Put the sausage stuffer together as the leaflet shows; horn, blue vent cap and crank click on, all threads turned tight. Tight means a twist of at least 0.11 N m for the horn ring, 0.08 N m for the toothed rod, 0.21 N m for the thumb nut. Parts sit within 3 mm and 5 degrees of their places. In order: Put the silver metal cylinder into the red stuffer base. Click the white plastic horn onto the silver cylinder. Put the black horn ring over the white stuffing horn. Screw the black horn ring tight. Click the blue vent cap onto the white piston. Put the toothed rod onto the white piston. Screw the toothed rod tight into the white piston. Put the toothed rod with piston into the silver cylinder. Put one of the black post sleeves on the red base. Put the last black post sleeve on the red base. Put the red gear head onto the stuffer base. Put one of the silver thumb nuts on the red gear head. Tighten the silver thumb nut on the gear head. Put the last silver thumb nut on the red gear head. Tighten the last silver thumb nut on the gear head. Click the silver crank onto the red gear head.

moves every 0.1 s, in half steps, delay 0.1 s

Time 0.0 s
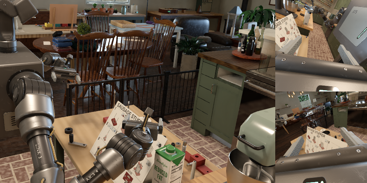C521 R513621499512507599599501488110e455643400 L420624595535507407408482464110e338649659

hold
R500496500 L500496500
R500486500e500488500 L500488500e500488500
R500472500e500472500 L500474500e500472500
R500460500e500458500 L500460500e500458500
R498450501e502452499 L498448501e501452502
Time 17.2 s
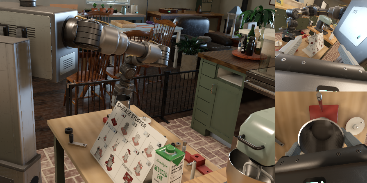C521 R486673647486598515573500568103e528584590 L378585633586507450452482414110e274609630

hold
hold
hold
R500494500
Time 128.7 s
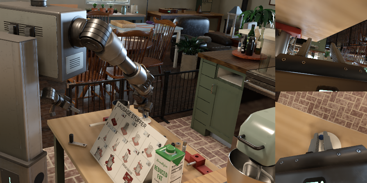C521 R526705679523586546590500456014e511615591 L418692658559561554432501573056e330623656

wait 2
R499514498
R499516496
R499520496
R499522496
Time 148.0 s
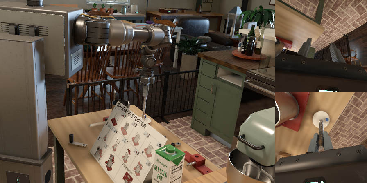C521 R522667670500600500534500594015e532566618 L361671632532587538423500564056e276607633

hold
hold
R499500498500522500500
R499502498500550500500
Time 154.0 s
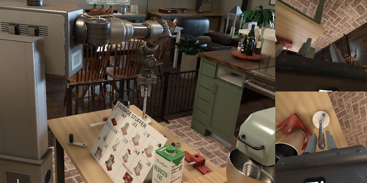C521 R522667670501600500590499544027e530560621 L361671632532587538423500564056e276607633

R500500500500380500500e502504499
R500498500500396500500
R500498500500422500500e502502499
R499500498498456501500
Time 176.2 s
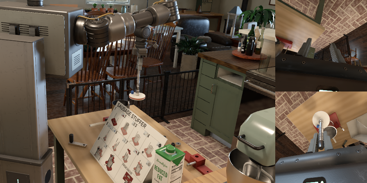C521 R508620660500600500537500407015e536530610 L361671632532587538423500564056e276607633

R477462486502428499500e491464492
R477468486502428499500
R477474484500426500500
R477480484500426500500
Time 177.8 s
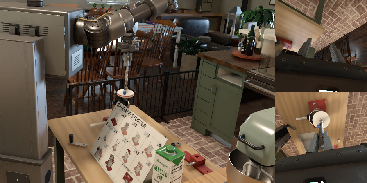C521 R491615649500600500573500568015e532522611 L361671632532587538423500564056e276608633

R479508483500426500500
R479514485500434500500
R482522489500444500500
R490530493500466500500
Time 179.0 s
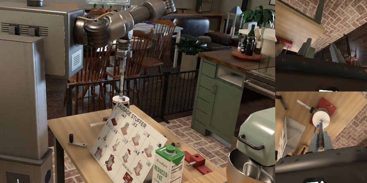C521 R486623645500600500525500597015e531527614 L361671632532587538423500564056e276608633

R500498500
R500500500
R501504502
R501508502
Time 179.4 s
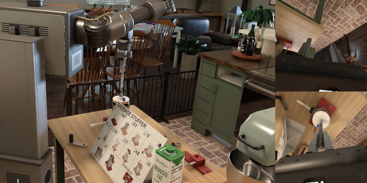C521 R486624645500600500525500597015e531527615 L361671632532587538423500564056e276608633

R501510502
R501508502e495500506
R500508500
R500508500
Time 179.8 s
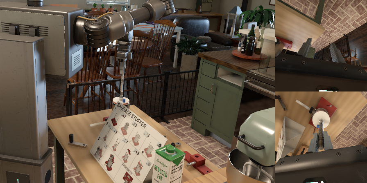C521 R486626646500600500525500597015e530528616 L361671633532587538423500564056e276607633

R499510498
R500508500
R500506500
R500502500
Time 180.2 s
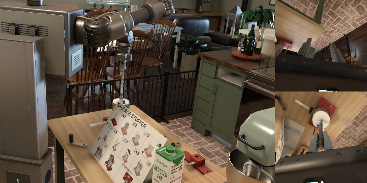C521 R486628646500600500525500597015e530530616 L361671632532587538423500564056e276607633

hold
hold
R499512498
R499528498
R499544498
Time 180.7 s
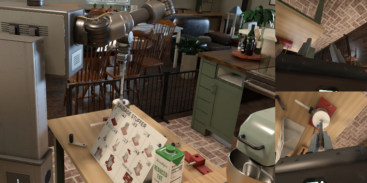C521 R486630646500600500525500597015e530532617 L361671632532587538423500564056e276607633

R499548498e501552512
R499552498
R499552498
R499550498
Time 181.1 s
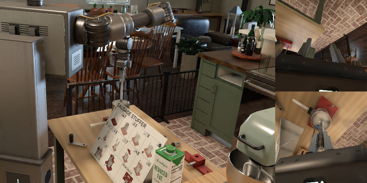C521 R486640646500600500525500597015e531541619 L361671633532587538423500564056e276607633

R499550496
R499550498
R498550499
R500542500
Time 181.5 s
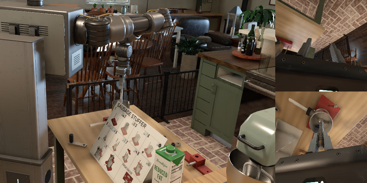C521 R486651646500600500525500597015e530549621 L361671632532587538423500564056e276607633

R499534498
R499518498
hold
hold
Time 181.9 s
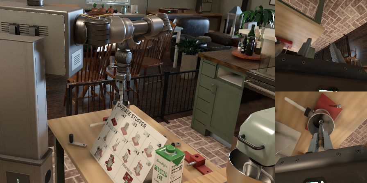C521 R486657646500600500525500597015e530552622 L361671632532587538423500564056e276607633

hold
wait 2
R500500500
R501502502
R501504502499500498500
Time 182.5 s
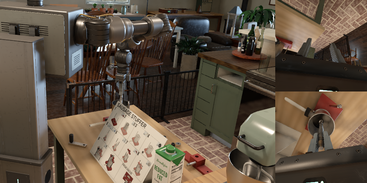C521 R486657646500600500525500597015e530553622 L361671632532587538423500564056e276607633

R500504500
hold
hold
hold
hold
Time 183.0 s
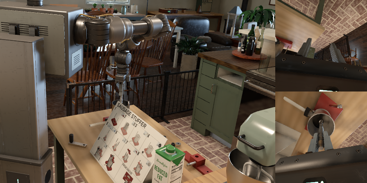C521 R486658646501600500525500597015e529553622 L361671632532587538423500564056e276607633

hold
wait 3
R500500500500500500529
hold
hold
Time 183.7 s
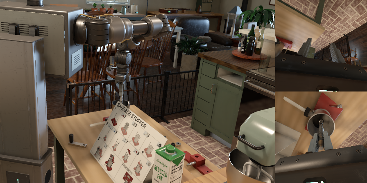C521 R486658646501600500525500597016e529553622 L361671632532587538423500564056e276607633

hold
hold
hold
R500494500
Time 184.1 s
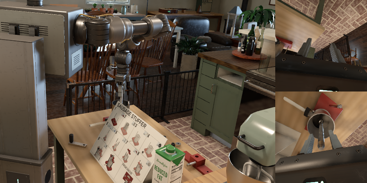C521 R486658646501600500525500597044e529553622 L361671632532587538423500564056e276607633

R499478498
R500456500
R500432500
R501422498500506500500
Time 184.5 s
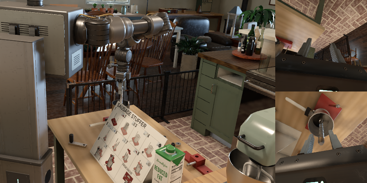C521 R486651646501600500525500597044e530548621 L361671632532587538423500564056e276607633

R508436491502528499500
R515464487503552497500
R520492484505566496500e512494484
R524506483507572496500e511500487
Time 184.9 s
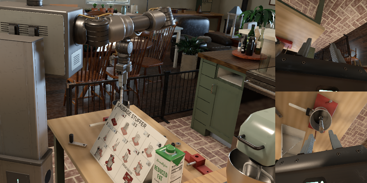C521 R488642644502600502551497586044e533543617 L361671632532587538423500564056e276607633

R524514483508574498500
R524514481508574498500
R522516481508574500500
R522514481510574499500
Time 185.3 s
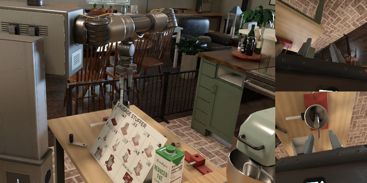C521 R493645640505600505585493552044e536545614 L361671632532587538423500564056e276607633

R522516483510574499500
R524514483510574499500
R524516483511574501500e513510482
R524514481513574501500
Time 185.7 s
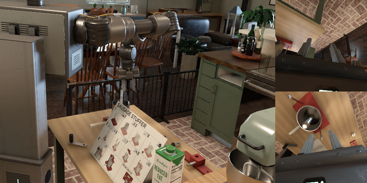C521 R497648637509599508599491505044e539549610 L361671632532587538423500564056e276607633

R524514483513572502500
R524514481513572502500
R526516480514574504500
R531522477514570504500
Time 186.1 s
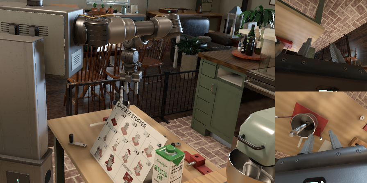C521 R502651633512599512590494457044e542551605 L361671632532587538423500564056e276607633

R551536469514560504500
R569550457509546504500e546546408
R582556451504526501500e547544395
R577552455502510499500e535530407
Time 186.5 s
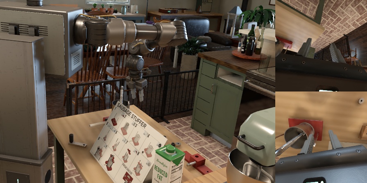C521 R514659626514598514572500430044e549559590 L361671632532587538423500564056e276607633

R558538469
R538526479
R516512491
hold
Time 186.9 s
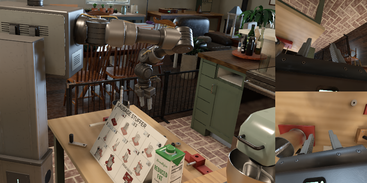C521 R522665621515598514571499430044e552561580 L361671632532587538423500564056e276607633

hold
hold
B500500499
B500500490
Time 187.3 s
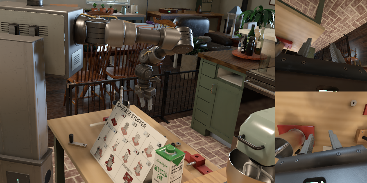C521 R522665621515598514571500430044e552561580 L361671632532587538423500564056e276607633

B500500476
R501500498 B500500459
B500500445
L504498499 B500500435
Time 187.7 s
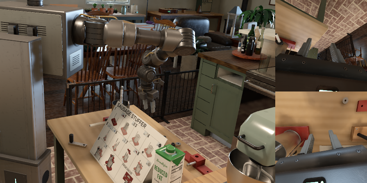C521 R529665607516598513564499423044e555561563 L370671635536587535430500571056e285607645

R503500497 L504498499 B500500429
L502500499 B500500427
B500500430
B500500436
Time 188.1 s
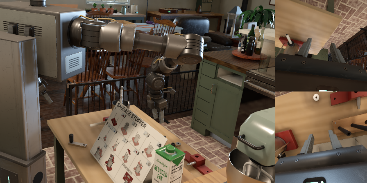C521 R538665578518598509546500411044e554561529 L388671638542587527446500584056e308607666

B500500445
B500500459
R499500502 B500500474
hold
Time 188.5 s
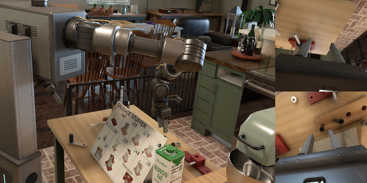C521 R541665559519598507535500406044e550561509 L400671638545587521457500590056e323607676

R497498505500500500500 L496500501
hold
L498500501
hold
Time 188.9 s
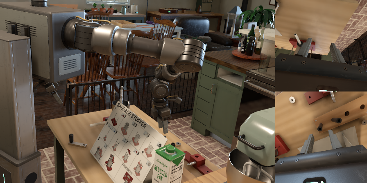C521 R540665560519598507535500406044e550561509 L399671638546587521458500591056e323607675

hold
R503512503
R504524507
R506532507
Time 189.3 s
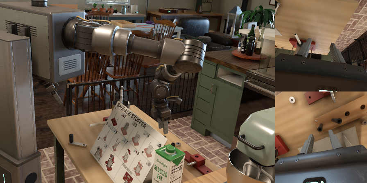C521 R541667560519598507535500406044e550562510 L400671638545587521458500591056e323607675

R506530505
R504520501
hold
hold
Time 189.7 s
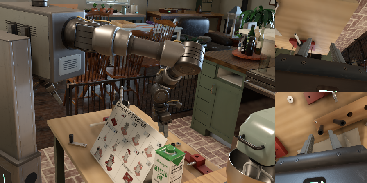C521 R542671561519598507535500406044e550564512 L400671638545587521458500591056e323607676

hold
hold
R501516504
R504532505
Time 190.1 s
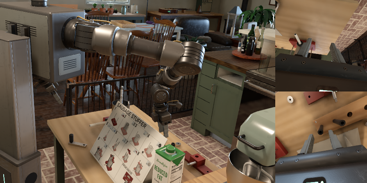C521 R542672561519598507535500406044e550565512 L399671638546587521458500591056e323607676

R508548506502498499500
R512552505
R509550504
R507540504e496528507
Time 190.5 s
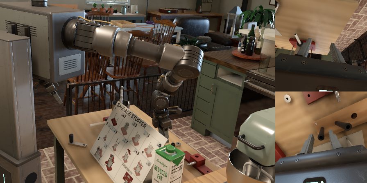C521 R543682562520598508536500407044e550570515 L400671638545587521458500591056e323607676

R504522501e496520499
hold
R500500500
hold
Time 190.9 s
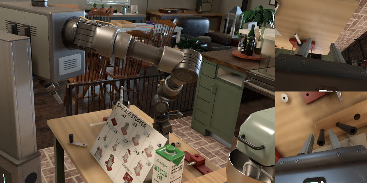C521 R544684562520598508536501407044e549572515 L400671638545587521458500591056e323607676

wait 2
R500500500500500500460
R500500500500500500460
R500500500500500500460
R500500500500500500469
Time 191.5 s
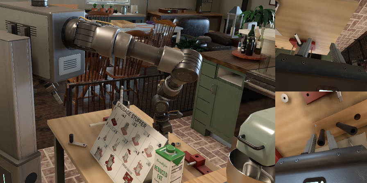C521 R544684562520598508535501407018e549572515 L400671638545587521458500591056e323607676

hold
hold
R500496500
R500480500
R500458500
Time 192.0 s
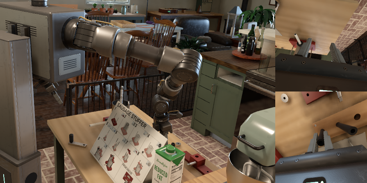C521 R544683562520598508536501407017e549572515 L400671638545587521458500591056e323607676

R498436501
R495422506
R479420527498492501500
R463422552498482501500
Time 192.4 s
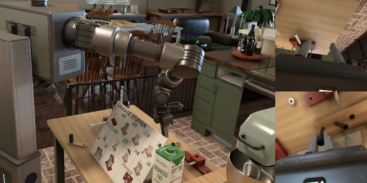C521 R543670564519598508537501407017e550565512 L400671638545587521458500591056e323607676

R449428577498474501500e511472576
R441432590499470502500e511466595
R435434594499468502500
R435436592498468501500
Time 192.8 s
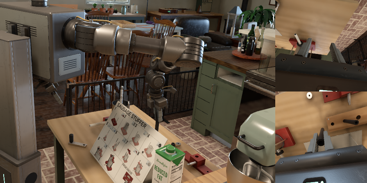C521 R532656579517598511553500415017e552559528 L400671638545587521458500591056e323607676

R435436592498468501500
R437438591500468500500
R435436592501468502500e479452606
R437438591501468502500e468434607
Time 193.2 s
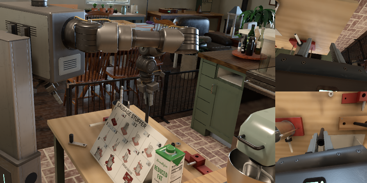C521 R520644597514598514570500429017e549552549 L400671638545587521458500591056e323607676

R437436591500470500500e466430599
R437434591500468500500e461438590
R435434594502468499500e456450586
R437438591502468499500e454454578
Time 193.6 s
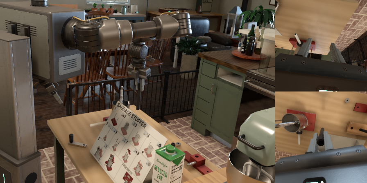C521 R508632615511598517584500445017e542540567 L399671638545587521458500591056e323607676

R439448586502470499500e454464572
R448464573502474499500e462476557
R466494547502484499500e474498541
R485520521e490516522
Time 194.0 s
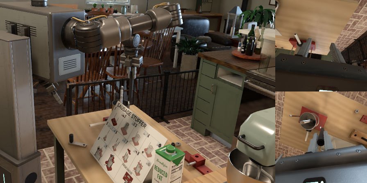C521 R498625629509598519592500460017e535535579 L399671639546587521458500591056e323607676

R499526502e502520506
Re504510499
hold
hold
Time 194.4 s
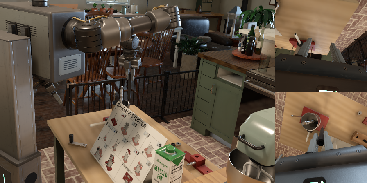C521 R498628629508598519592500460017e534538580 L400671638545587521458500591056e323607676

hold
hold
hold
R501504498
